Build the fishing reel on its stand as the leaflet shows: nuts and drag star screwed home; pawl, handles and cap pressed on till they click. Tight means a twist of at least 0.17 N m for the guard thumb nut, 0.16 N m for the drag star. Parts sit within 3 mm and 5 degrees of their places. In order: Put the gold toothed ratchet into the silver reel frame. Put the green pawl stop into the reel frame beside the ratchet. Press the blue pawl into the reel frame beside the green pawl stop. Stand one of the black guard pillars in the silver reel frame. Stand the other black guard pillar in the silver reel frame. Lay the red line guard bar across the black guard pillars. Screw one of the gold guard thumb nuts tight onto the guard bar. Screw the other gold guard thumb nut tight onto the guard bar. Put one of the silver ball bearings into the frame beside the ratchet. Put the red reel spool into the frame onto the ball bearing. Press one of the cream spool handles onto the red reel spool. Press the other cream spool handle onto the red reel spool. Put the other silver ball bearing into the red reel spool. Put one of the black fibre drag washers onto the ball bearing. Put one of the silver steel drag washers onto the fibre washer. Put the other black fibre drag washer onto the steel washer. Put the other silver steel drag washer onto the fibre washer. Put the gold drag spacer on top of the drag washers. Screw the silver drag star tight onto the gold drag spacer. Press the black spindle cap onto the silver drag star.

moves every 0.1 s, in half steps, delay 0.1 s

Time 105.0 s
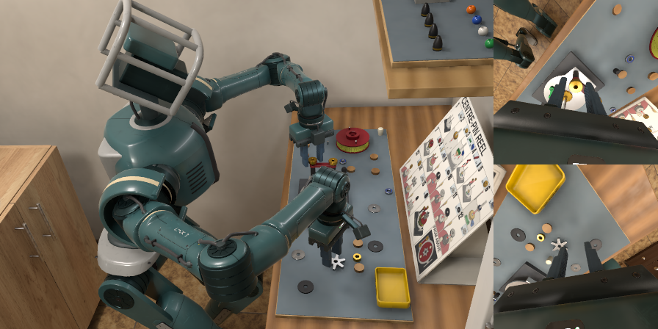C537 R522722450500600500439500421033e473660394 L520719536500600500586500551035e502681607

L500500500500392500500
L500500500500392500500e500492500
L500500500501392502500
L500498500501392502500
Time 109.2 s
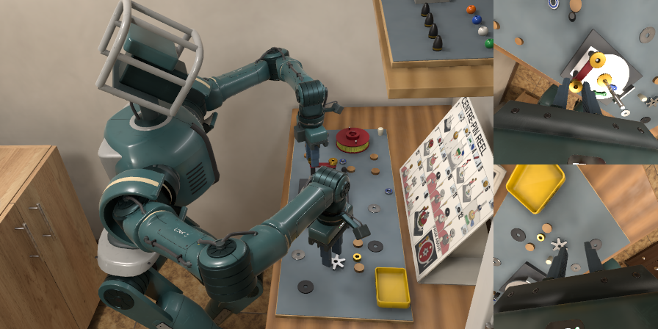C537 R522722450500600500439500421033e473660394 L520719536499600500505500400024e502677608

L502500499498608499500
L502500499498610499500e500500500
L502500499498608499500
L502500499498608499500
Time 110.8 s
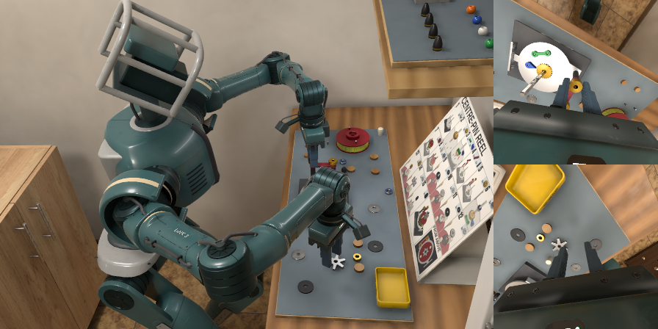C537 R522722450500600500439500421033e473660394 L520719536500600500512500599024e502680607

L500502500498608501500e499502502
L500502500498610501500
L500502500498602501500
L500502500498568501500
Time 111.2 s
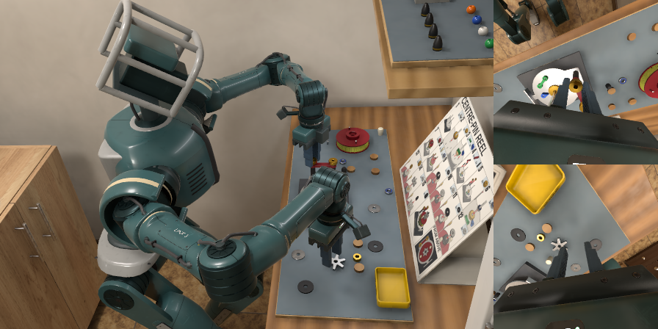C537 R522722450500600500439500421033e473660394 L520719536500600501581500559024e502681607

L500502500498532501514
L500502500498512501511
hold
L500498500500500500500
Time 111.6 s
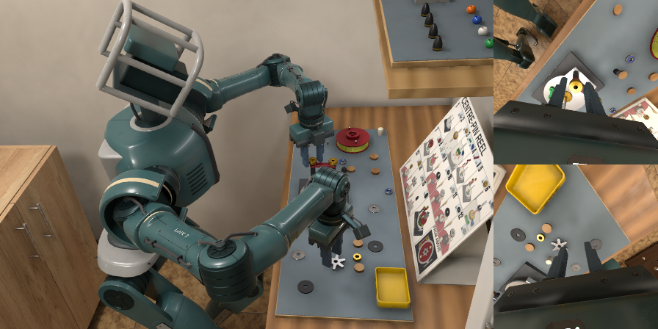C537 R522722450500600500439500421033e473660394 L520719536500600500593500538035e502682607

hold
hold
hold
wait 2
L500500500500454500500e499492502
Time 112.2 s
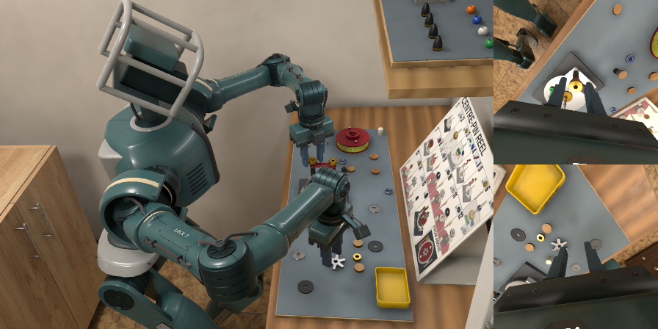C537 R522722450500600500439500421033e473660394 L520719536500600500593500538035e502681607

L500500500500408500500
L500500500500392500500
L500502500500390500500
L500500500500392500500
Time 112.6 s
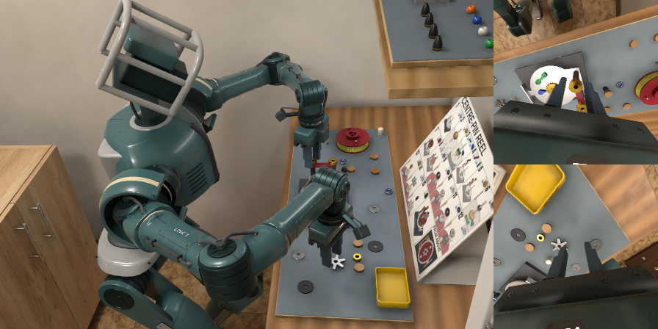C537 R522722450500600500439500421033e473660394 L520719536500600500541500591035e502681608

L500500500501392502500e500492500
L500500500501390502500
L500500500500390500500
L500500500500390500500
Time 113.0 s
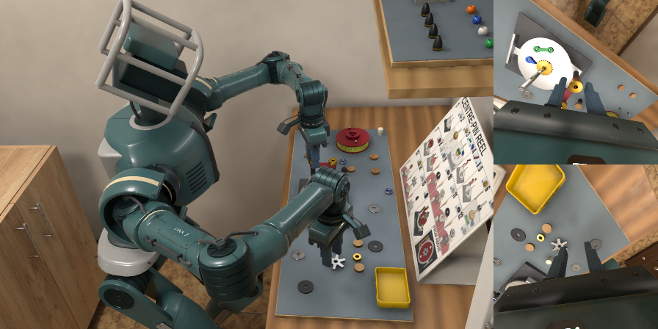C537 R522722450500600500439500421033e473659394 L520719536500600500460500592035e502680608

L500500500501390502500
L500500500501390502500
L500500500502390499500e501490502
L500500500502392499500
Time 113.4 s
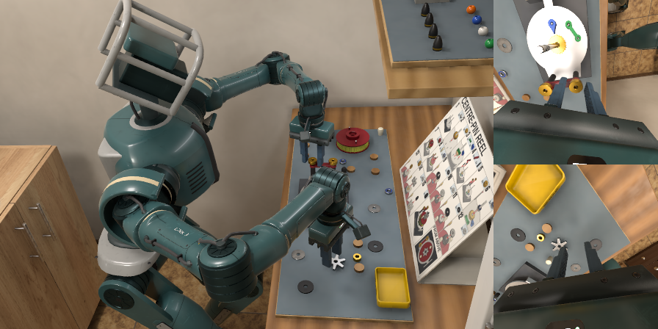C537 R522722450500600500439500421033e473660394 L520719536500600500405500531035e502679608

L500498500501392502500
L500498500501392502500
L500502500500392500500
L500502500500390500500
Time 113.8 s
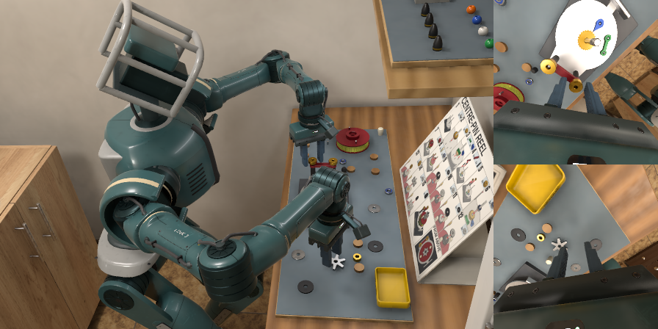C537 R522722450500600500439500421033e473660394 L520719536500600500413500452035e502679608

L500500500500390500500e499492502
L500500500500392500500
L500500500500390500500
L500502500501390502500
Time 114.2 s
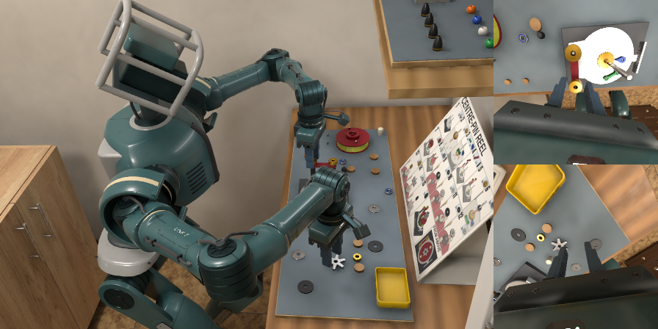C537 R522722450500600500439500421033e473659394 L520719536500600500468500405035e502677608

L500500500501392502500
L500500500500390500500e499492502
L500500500500390500500
L500500500500390500500
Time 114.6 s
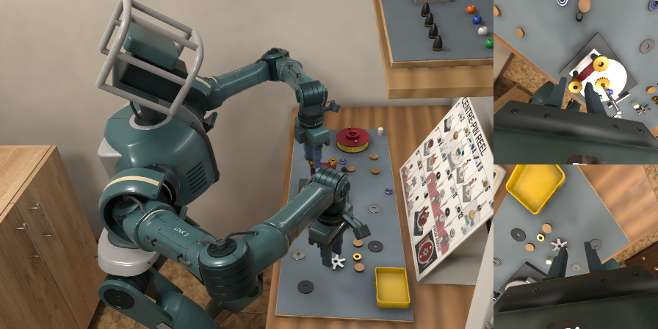C537 R522722450500600500439500421033e473659394 L520719536500600500557500418035e502677608

L500500500500390500500
Re498500501 L500498500500390500500e498492501
L500498500500398500480
L500500500500434500500
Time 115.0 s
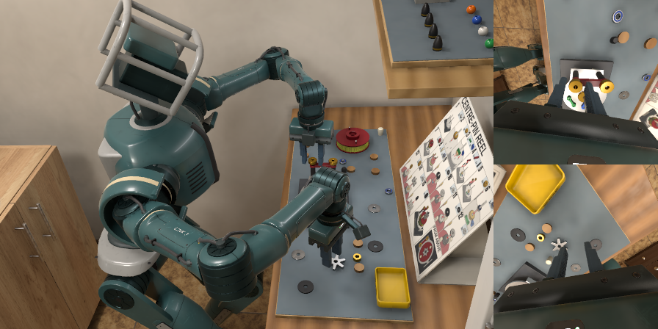C537 R522722450500600500439500421033e473659394 L520719536500600500597500477035e501676608

L500500500500476500500
hold
hold
L500500500500500500500
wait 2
L500500500500546500500
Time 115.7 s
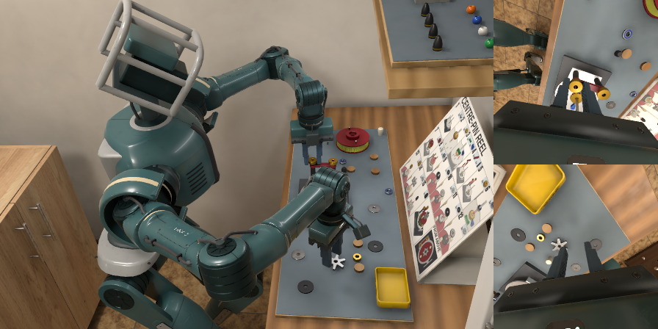C537 R522722450500600500439500421033e473659394 L520719536500600500600500497024e501676608

L500500500500592500500
L502500499500608500500
L502500499500608500500e500498500
L502500499500608500500
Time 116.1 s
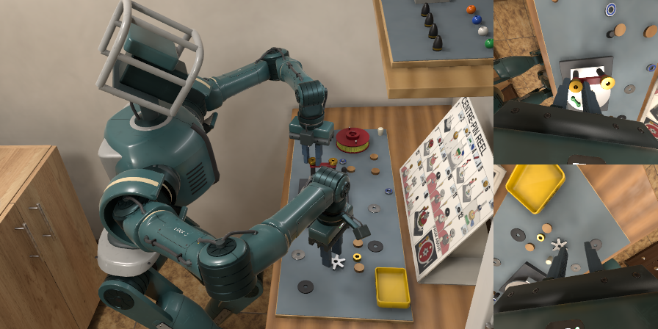C537 R522722450500600500439500421033e473659394 L520719536500600500577500437024e502676608

L502500499498610501500
L502500499498610501500
L502500499499608498500
L502500499499608498500e501500502
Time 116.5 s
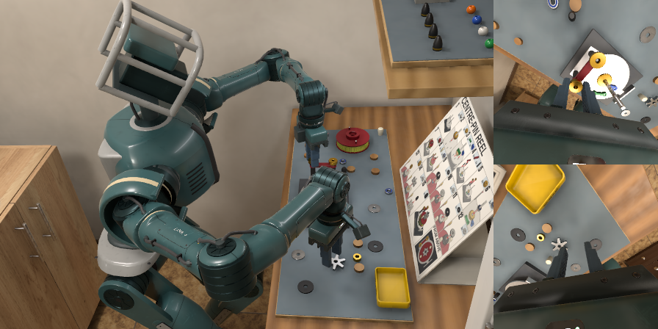C537 R522722450500600500439500421033e473659394 L520719536499600500505500400024e502678608

L502500499498608499500
L502500499498608499500
L502502499500608500500
L502502499500608500500
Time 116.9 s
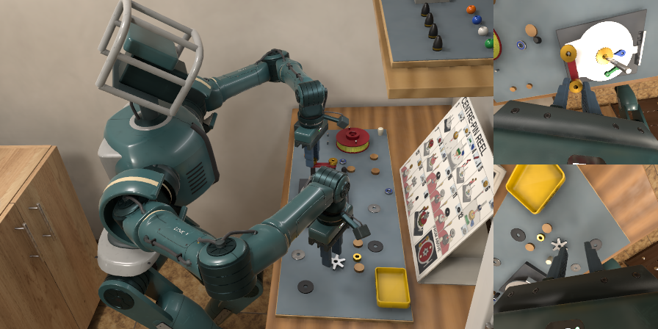C537 R522722450500600500439500421033e473659394 L520719536500600500438500422024e502678608

L502502499498608501500e500498500
L502502499498608501500
L502502499499608498500
L502502499499608498500
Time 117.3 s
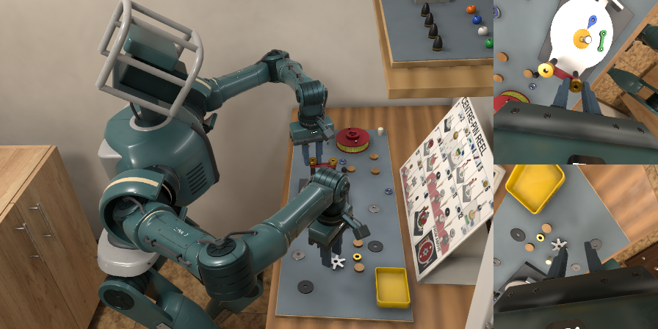C537 R522722450500600500439500421033e473659394 L520719536500600500400500503024e502679608

L502502499499608498500
L500502500499608498500e499500502
L500502500498608501500
L500502500498610501500
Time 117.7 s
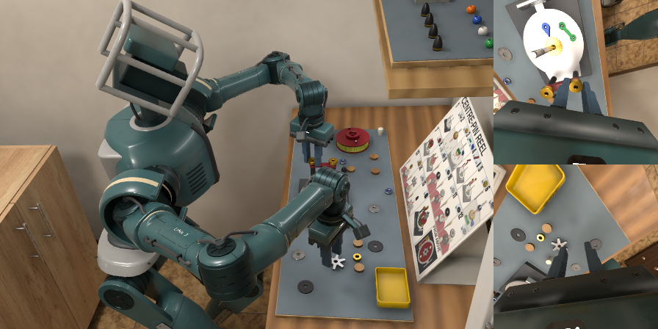C537 R522722450500600500439500421033e473659394 L520719536500600500435500576024e502680608

L500502500499608498500
L500502500499608498500
L500502500498608501500e499498502
L500502500498608501500
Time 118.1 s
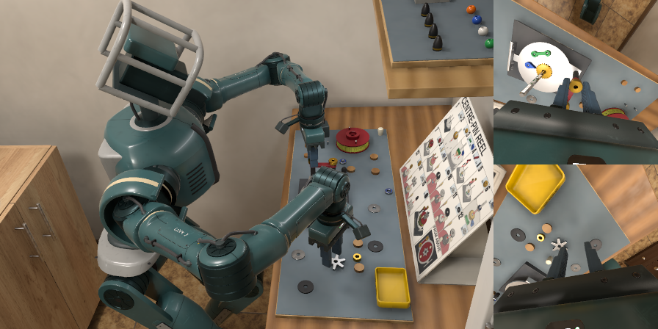C537 R522722450500600500439500421033e473659394 L520719536500600500512500599024e502680608

L500502500498608501500
L500502500498610501500
L500502500498602501500
L500502500500566500500
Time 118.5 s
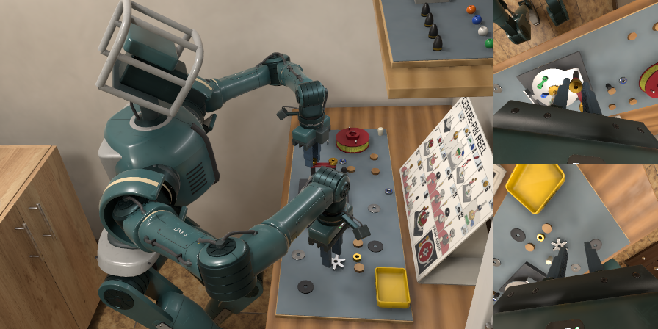C537 R522722450500600500439500421033e473659394 L520719536500600500581500559024e502681607

L500502500500532500514
L500502500500512500511
L500502500500504500500
hold
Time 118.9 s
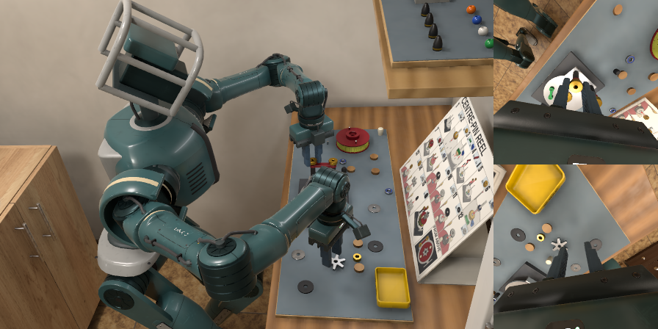C537 R522722450500600500439500421033e473659394 L520719536500600500593500538024e502682607

hold
hold
hold
hold
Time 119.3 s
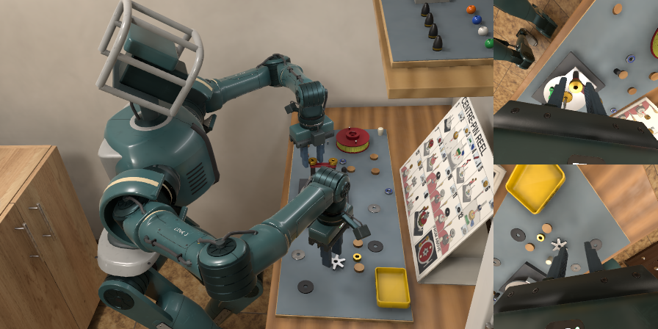C537 R522722450500600500439500421033e473659394 L520719536500600500593500538035e502682607

L500498500500454500500e500492500
L500498500500408500500
L500500500500392500500
L500500500500390500500
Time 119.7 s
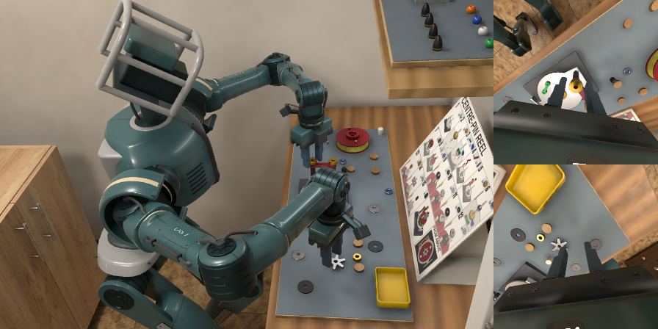C537 R522722450500600500439500421033e473659394 L520719536500600500567500574035e502681608

L500500500500390500500e499492502
L500500500500392500500
L500500500500392500500
L500502500501390502500
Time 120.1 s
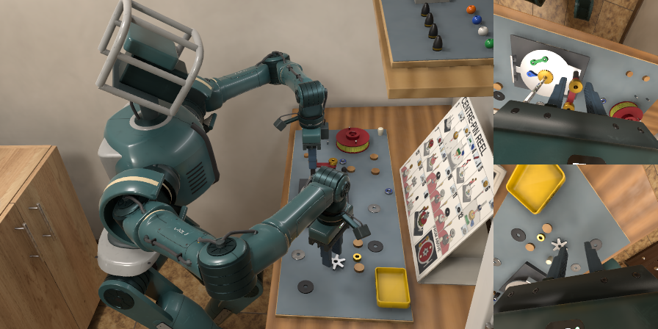C537 R522722450500600500439500421033e473659394 L520719536500600500491500600035e502680608

L500500500501390502500
L500500500500390500500
L500500500500390500500e499490502
L500500500500390500500
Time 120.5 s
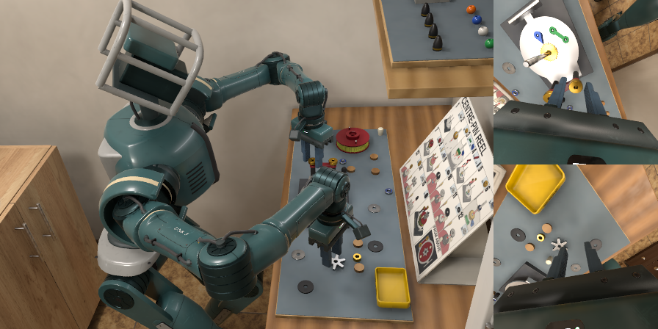C537 R522722450500600500439500421033e473659394 L520719536500600500426500568035e502680608

L500498500501390502500
L500500500501392502500
L500500500500392500500
L500500500500392500500
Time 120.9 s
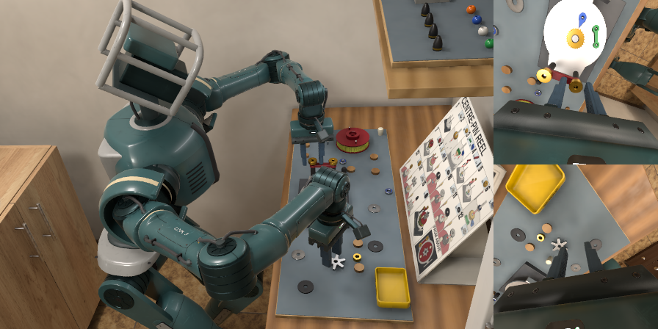C537 R522722450500600500439500421033e473659394 L520719536500600500400500490035e502679608

L500500500501390502500e501492502
L500500500501392502500
L502500499500392500500
L500500500500390500500
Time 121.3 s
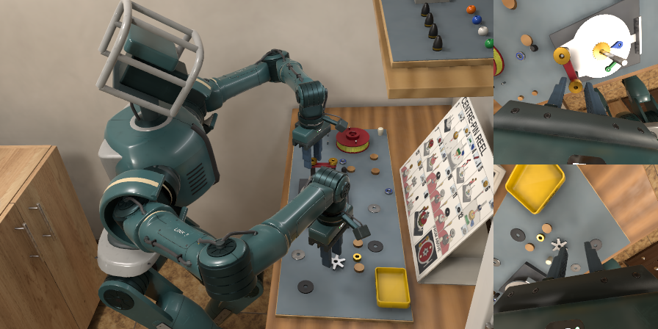C537 R522722450500600500439500421033e473659394 L520719536500600500449500414035e502678608

L500500500501390502500
L500500500501390502500
L500500500500392500500e498490501
L500500500500390500500
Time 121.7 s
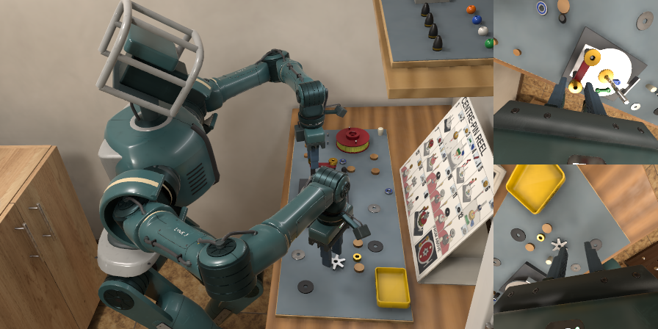C537 R522722450500600500439500421033e473659394 L520719536500600500529500404035e502677608

L500500500500390500500
L500502500500392500500
L500500500500390500500
L500500500501398502480
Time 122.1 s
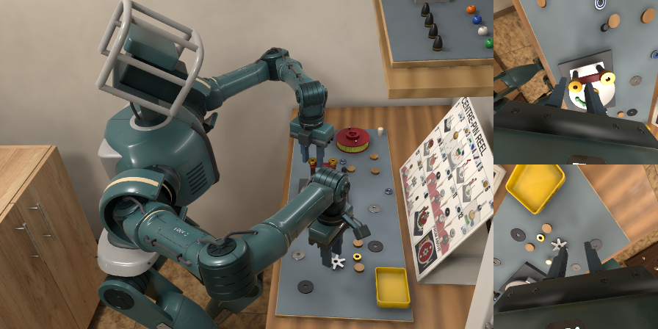C537 R522722450500600500439500421033e473659394 L520719536500600500591500458035e501677608

L500500500501436502500e499492502
L500500500500476500500
hold
hold
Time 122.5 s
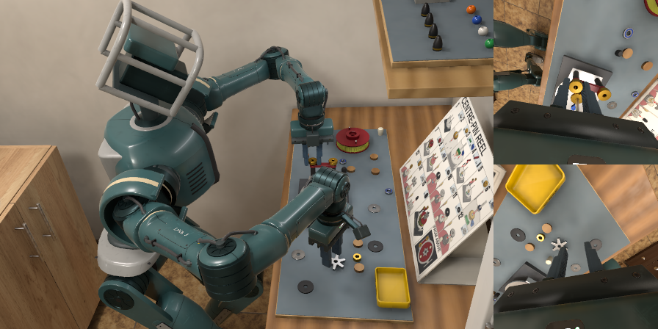C537 R522722450500600500439500421033e473659394 L520720536500600500600500496023e501676608

hold
hold
L500498500499544498500
L500498500499590498500
L500498500499608498500
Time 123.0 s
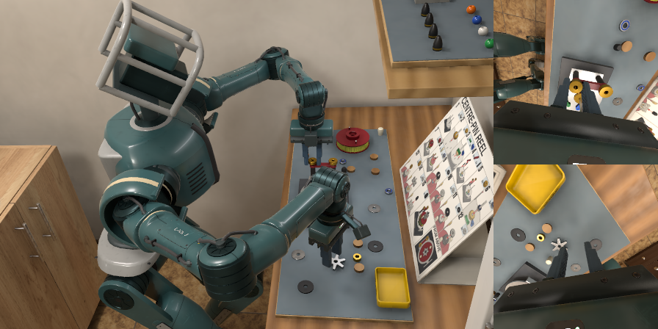C537 R522722450500600500439500421033e473659394 L520720536500600500596500473023e501676608

L502498499499608498500
L502500499499608498500e499498502
L502500499499608498500
L502500499499608498500
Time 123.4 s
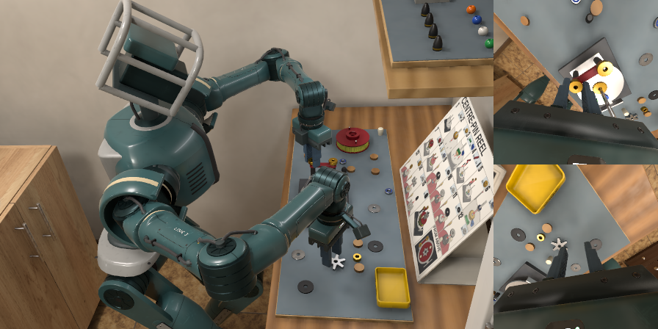C537 R522722450500600500439500421033e473659394 L520720536500600500536500407023e502677608

L502500499498610499500
L502500499498610499500
L502500499499608498500
L502500499500608500500e501496502
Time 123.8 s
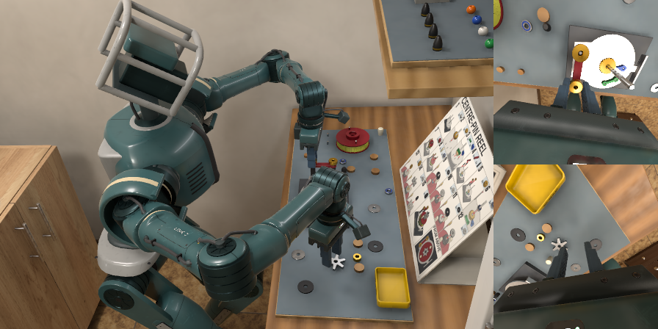C537 R522722450500600500439500421033e473659394 L520720536500600500455500410023e502679608

L502500499500608500500
L502500499498608499500
L502500499498608499500
L502500499500610500500
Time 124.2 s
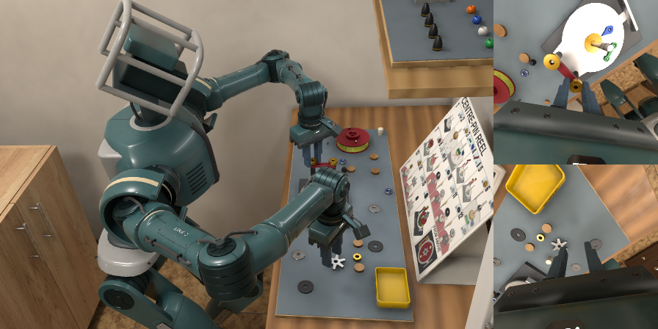C537 R522722450500600500439500421033e473659394 L520720536500600500407500462023e502679608

L502500499500608500500
L502500499500608500500e501498498
L500500500499608498500
L500500500498608499500
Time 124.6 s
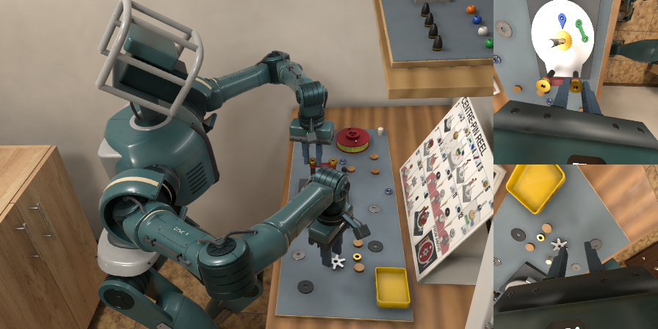C537 R522722450500600500439500421033e473659394 L520720536500600500410500543023e502679608

L500500500498608501500
L500500500500608500500
L500500500499610498500e500500500
L500500500499610498500
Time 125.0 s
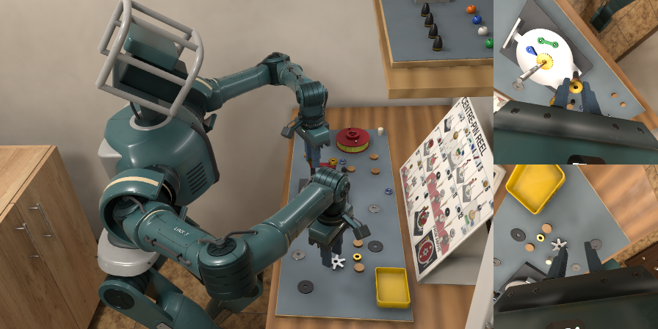C537 R522722450500600500439500421033e473659394 L520720536500600500480500598023e502680608

L500500500500608500500
L500500500500608500500e500496500
L500500500498608501500
L500500500498610501500
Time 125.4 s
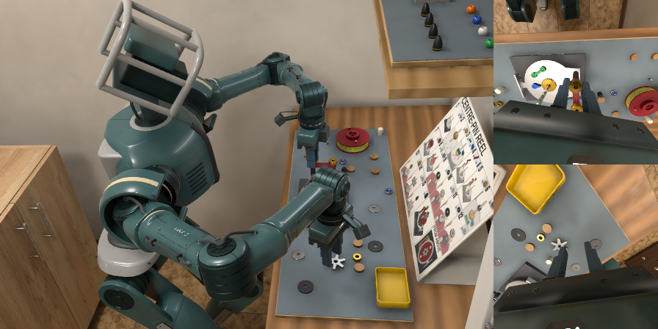C537 R522722450500600500439500421033e473659394 L520720536500600500558500581023e502680608

L500500500498602501500
L500500500498568501500
L500500500500532500515
L500500500500512500512
